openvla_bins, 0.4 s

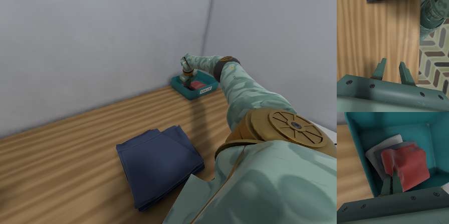R 151 -204 830, 19 41 89, 81 -58 10, 4. L -428 192 129, 20 61 77, 31 70 -64, 36. Base. Head -52 42. Camera 1262, 0 -74 -67

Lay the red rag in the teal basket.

128 128 127 128 128 128 30 128 128 128 128 128 128 84 128 128 128 128 128
